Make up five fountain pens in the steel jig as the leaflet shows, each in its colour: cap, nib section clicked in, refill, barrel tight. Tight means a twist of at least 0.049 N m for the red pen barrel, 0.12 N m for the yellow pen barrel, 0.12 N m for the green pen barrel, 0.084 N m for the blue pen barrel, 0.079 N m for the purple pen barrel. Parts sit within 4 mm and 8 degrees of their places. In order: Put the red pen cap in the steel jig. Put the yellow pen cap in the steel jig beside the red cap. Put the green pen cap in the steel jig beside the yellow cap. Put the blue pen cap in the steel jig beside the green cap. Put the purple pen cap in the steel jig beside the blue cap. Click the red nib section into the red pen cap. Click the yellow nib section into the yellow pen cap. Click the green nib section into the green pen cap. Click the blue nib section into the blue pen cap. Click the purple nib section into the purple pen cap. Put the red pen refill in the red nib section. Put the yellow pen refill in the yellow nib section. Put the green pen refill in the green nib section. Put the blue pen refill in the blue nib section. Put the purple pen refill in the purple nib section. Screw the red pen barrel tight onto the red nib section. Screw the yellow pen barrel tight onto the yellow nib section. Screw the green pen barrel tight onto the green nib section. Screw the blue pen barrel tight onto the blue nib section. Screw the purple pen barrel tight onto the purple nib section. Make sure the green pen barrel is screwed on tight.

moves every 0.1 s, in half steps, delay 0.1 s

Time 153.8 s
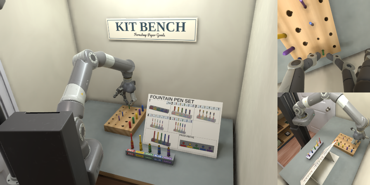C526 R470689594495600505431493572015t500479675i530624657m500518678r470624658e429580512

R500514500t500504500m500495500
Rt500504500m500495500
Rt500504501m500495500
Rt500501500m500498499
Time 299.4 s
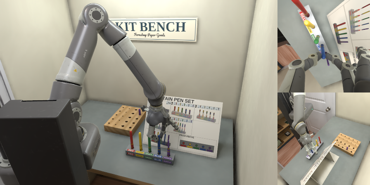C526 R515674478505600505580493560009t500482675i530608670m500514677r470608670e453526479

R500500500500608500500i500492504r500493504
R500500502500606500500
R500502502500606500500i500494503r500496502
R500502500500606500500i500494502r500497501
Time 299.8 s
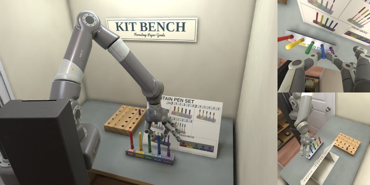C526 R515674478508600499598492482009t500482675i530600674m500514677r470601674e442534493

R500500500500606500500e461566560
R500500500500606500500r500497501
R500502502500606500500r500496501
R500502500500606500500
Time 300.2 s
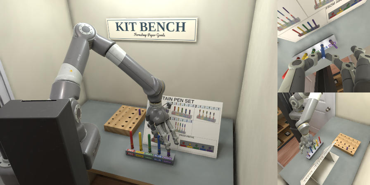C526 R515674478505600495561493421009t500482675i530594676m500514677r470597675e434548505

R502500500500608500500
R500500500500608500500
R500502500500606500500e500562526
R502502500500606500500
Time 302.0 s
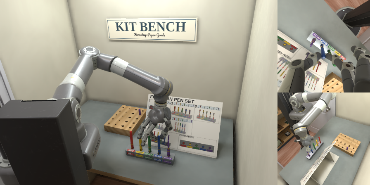C526 R514674478492600497405492471013t500479675i530594676m500516678r470594676e433578518

R500486500500450500500t500495500i500509496m500506500r500509496
R500488500500422500500t500497500i500519490m500505500r500519490
R500492500500402500500t500498500i500517490m500504500r500518490
R500494500500394500500i500518488r500516490
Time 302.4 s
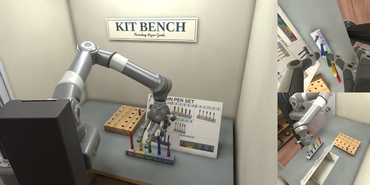C526 R514672478494600494428492431022t500476675i530607670m500522678r470607670e432571516

R498498500500394500500t500499500i500513490r500513491e492448481
R498500500500394500500i500510493r500510492
R500500500500394498500i500505496
R500498500500394498500i500502498
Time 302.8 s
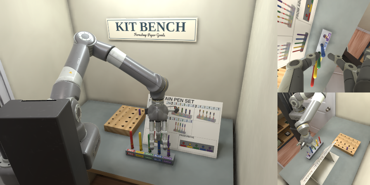C526 R514672478500600492502492400025t500475675i530624658m500523678r470622659e432558512

R498498500500394500500
R498500500500394500500r500501499
R500500500500394500500i500503497e524440452
R500498498500394500500i500503497
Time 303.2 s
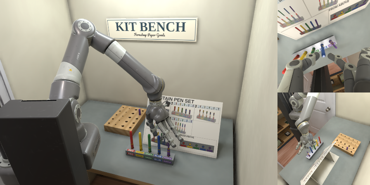C526 R515672478506600495575492434025t500475676i530619662m500523678r470624657e435543502

R500498498500394500500i500503497
R500498498500394500500i500506494
R500500498500394500500
R500500500500394500500e541464440
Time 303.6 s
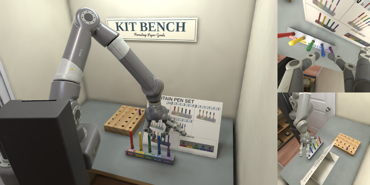C526 R515671478508600501599492510025t500475676i530618663m500523678r470625657e443530489

R500498500500394500500
R500498500500394500500
R500500500500394500500
R502500500500396500500
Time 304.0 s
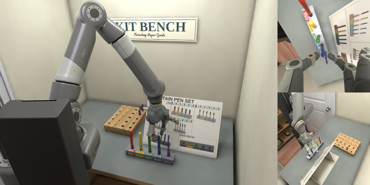C526 R514671478505600506560492580025t500475676i530619662m500523678r470625657e452523475

R500500500500394502500e533492463
R500504498500394502500
R500508500500398500500
R502510500500416500500
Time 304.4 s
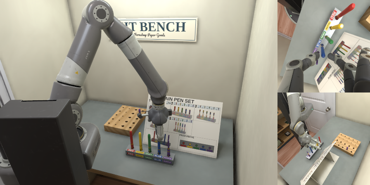C526 R514672478499600507492492599025t500475676i530619662m500523678r470625657e460521466

R500510500500438500500
R500506500500466500500
hold
hold
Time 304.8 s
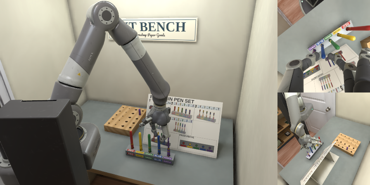C526 R515674478496600506446493584025t500475676i530619662m500523678r470625657e465522463

Rt500503500m500496500
R500502500t500504500m500495500
Rt500504500m500495500
R500502500t500504500m500495500
Rt500504500m500495500
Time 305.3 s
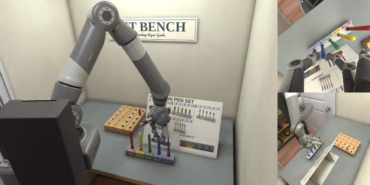C526 R515674478496600506446493584018t500478675i530619662m500519678r470625657e465522463

R500500500500504500500t500504500m500495500
R500500500500524500500t500501500m500499500
R500502500500550500500t500502499i500505496m500495498r500499501e489502517
R498502500500578500500t500506497i500502499m500489495r500493506
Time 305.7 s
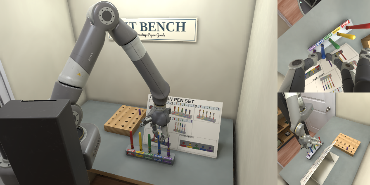C526 R515674478496600506453493588012t500480676i530619662m500516679r470625657e465522464

R498502500500598500500t500508497i500497503m500485494
R498500500500606500500t500508497i500492506r500492506e469506537
R500500500500606500500t500508497i500492506r500492506
R500500500500606500500i500493505r500492506
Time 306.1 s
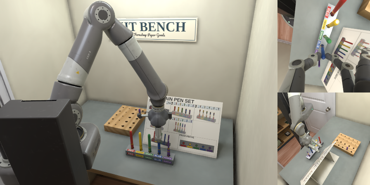C526 R515674478500600507510493599009t500481675i530619662m500514677r470619662e460523470

R498500500500606500500r500492505e460516552
R498500500500606498500i500500499r500492505
R498500502498606498500i500501499r500492505
R500500500500606500500r500492505
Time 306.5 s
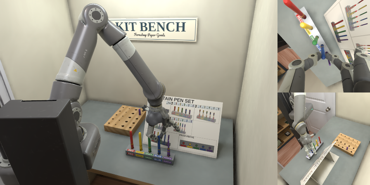C526 R515674478506600505586492551009t500481675i530606672m500514678r470608670e451527481

R500500502500606500500r500492504e454546566
R500500500500606500500
R500502502500606500500r500496502
R500502500500606500500r500497501
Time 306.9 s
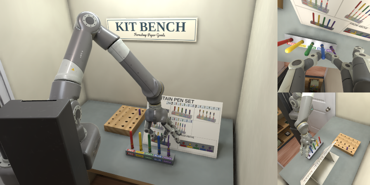C526 R515674478507600498596493472009t500481675i530603673m500514678r470598675e441536495

R500500500500608500500e465568555
R500500502500608500500
R500500502500606500500
R502502500500606500500
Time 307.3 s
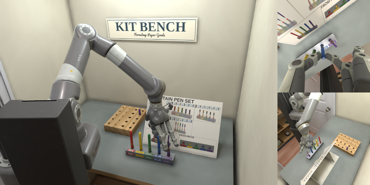C526 R514675478504600494543493410009t500481675i530603674m500514678r470595676e434551507

R502502498500606500500
R500502500500606500500
R500500500500606500500
R500500498500606500500e506558520
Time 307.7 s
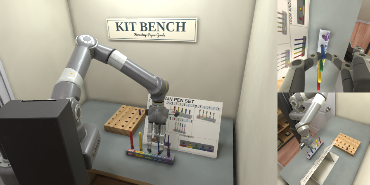C526 R515675478499600493474493404009t500481675i530603674m500514678r470595676e432563514

R500502498500604500500
R500500500500586500500
R502500500500562500500
R502500498500534502500
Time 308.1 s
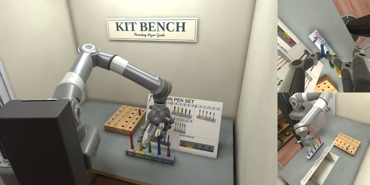C526 R514675478494600496410493458009t500481675i530603674m500514678r470595676e433575518

R500500500
hold
hold
Rt500506498i500504497m500490496
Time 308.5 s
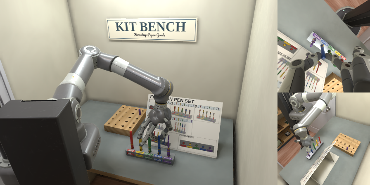C526 R515675478492600497404492472009t500481675i530603674m500514678r470595676e434576518

R500498498t500502499i500502499m500497499
Rt500499500i500501500m500501500
R500496500500496498500t500498500m500502500
R500490500500474500500t500497500m500503500
R500486500500450500500t500496500i500499500m500504500
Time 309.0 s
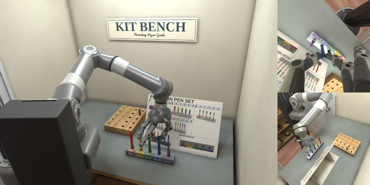C526 R515674478493600497405492471013t500480675i530602674m500516678r470595676e433576518

R500488500502424500500t500495500i500511493m500507500r500514493
R498492500500402500500t500497500i500514490r500517491
R498496502500394500500i500517488r500516490e490450483
R500498502500394500500r500516489
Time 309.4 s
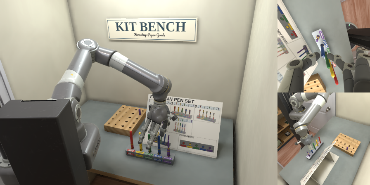C526 R514672478495600494435492424023t500475675i530612668m500522678r470606671e432566515

R500498500500394500500i500509493r500513490
R498498498500392500500i500505496r500509493
R498500498500394498500i500505496r500503497
R500500500500394498500i500504496r500504496
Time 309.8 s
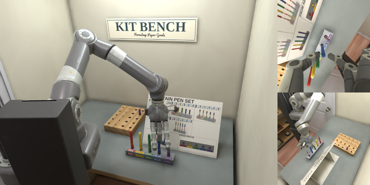C526 R515672478501600493512493401025t500475675i530621661m500523678r470621660e433553509

R500498500500394500500i500503497r500503497
R500498500500394500500i500504497r500504496e524440452
R498500498500394500500i500505496
R498500500500394500500i500502498
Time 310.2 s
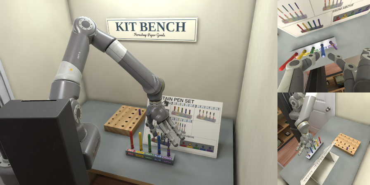C526 R515672478506600496581493442025t500475675i530622659m500523678r470622660e437539499

R500498498500394500500
R500498498500394500500i500500499
R500498500500394500500
R502500500500394500500i500504496
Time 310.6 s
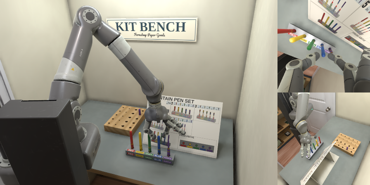C526 R514672478507600502598492520025t500475675i530622660m500523678r470622660e446527484

R502500500500394500500i500503497e540480448
R502498500500394500500i500503497
R500500500500394500500
R500500498500394500500i500503497
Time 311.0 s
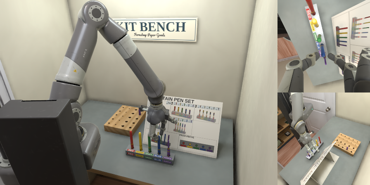C526 R515672478504600507551492585025t500475675i530620661m500523678r470622660e455522472

R500504498500394502500i500503497
R500508500500398502500i500503497e532504475
R500510500500416500500i500503497e525506486
R500510500500438500500i500503497e519506488
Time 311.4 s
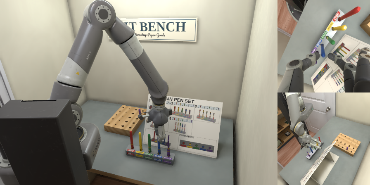C526 R515673478497600507473493596025t500475675i530618663m500523678r470622660e463521464

R500504500500466500500e511504493
Ri500505496
Ri500506495
hold
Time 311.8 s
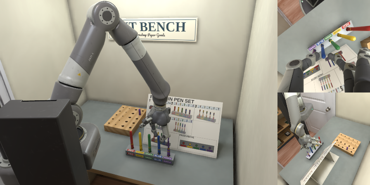C526 R515674478496600506445493583025t500475675i530616665m500523678r470622660e465522462

R500502500t500503501i500507494m500496500r500503497
Rt500504501m500495500
R500502500t500504500m500495500
R500502500t500505500m500495500
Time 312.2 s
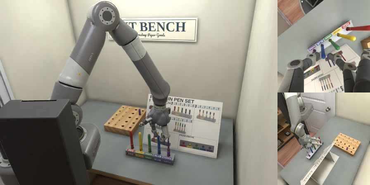C526 R514674478496600506446493584020t500477676i530623659m500521678r470621660e465522463

Rt500505500m500495500
Rt500505500m500495500
Rt500501500m500499500
Rt500508496i500498502m500486494r500502498
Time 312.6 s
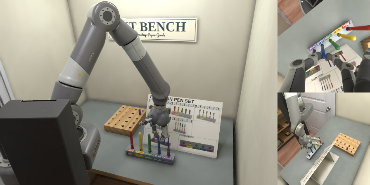C526 R515674478496600506446493584011t500481676i530625657m500516679r470621660e466522463

R500502500500504500500t500516492i500495505m500474487r500498501
R500502500500526500500t500522489i500491508m500466481r500495504
R498502500500554500500i500492507m500467482r500494505
R498500500500582500500i500492506r500495503
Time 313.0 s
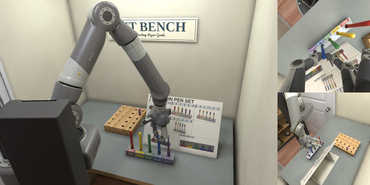C526 R515675478496600506459493591007t500483675i530618663m500514677r470614666e465522463

R500500500500602500500i500492506r500496502e473504532
R500500500500612500500r500496502
R498500500500612500500i500498501r500492505
R498500500500610498500r500492505
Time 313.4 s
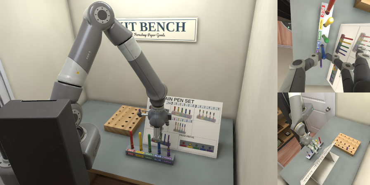C526 R515675478502600507536493593007t500484675i530609670m500514677r470608670e460523470

R498500500500608500500r500493504e459518556
R498500500500608500500i500497502
R500500502500608500500i500495503r500497501
R500500500500606500500
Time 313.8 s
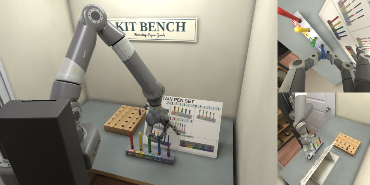C526 R514675478507600504593492536007t500484675i530607671m500514677r470600674e451527481

R500500500498604500500i500498501r500497501e452546568
R500500502498602500500i500498501r500496501
R500502502500602500500
R500502500500604500500
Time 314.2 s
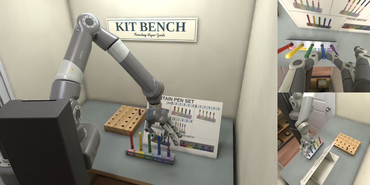C526 R514675478507600497590493457007t500484675i530603673m500514677r470595676e441536495

R500500500500606500500t500520491i500498501e467566555
R500500502500606500500
R500502500500606500500
R502502500500608500500
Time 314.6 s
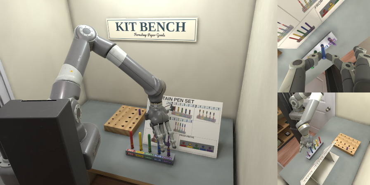C526 R514675478503600493530493405007t500484675i530601674m500514677r470594676e434550507

R502500500500610500500i500498501
R500500500500608500500
R500500500500598500500
R500502498500586500500
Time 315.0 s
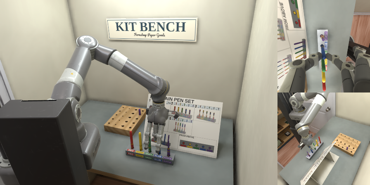C526 R514675478497600493450492414007t500484675i530599675m500514677r470594676e433563514

R500502500500574500500e503542514
R500500500500562500500
R500502500500550500500
R500502500502542500500
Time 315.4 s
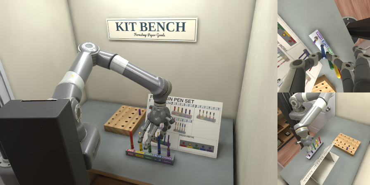C526 R515675478494600495413492451007t500484675i530599675m500514677r470594676e433572517

R500500500502532500500
R500500498500522502500i500499500r500500501
R500500498500512502500t500519492m500469484
R500500498500504500500t500520491i500498500m500467482
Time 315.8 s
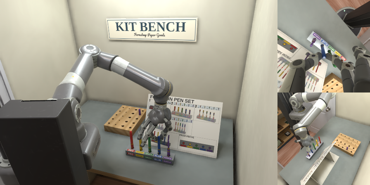C526 R515675478493600498405492471007t500484675i530598675m500514677r470595676e434575518

Ri500497501r500499500
Ri500497501
Rt500513495i500499501m500478490
Rt500503499i500501500m500494498r500501500
Rt500499500i500502499m500501500
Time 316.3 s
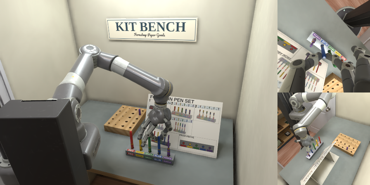C526 R515675478493600498404492471007t500484675i530595676m500514677r470594676e434575518

hold
hold
hold
R500502500t500498501i500515491m500499500r500514492
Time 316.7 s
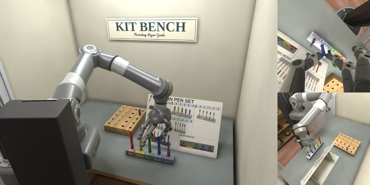C526 R515675478493600498404492472011t500482675i530597675m500517678r470595676e434575518

Rt500501500i500526483m500496499r500528482
R500502500t500502499i500516490m500494498r500518489
R500502500500498500500t500503499i500501499m500495498r500503498
R500500502500488500500t500503499i500493505r500494504
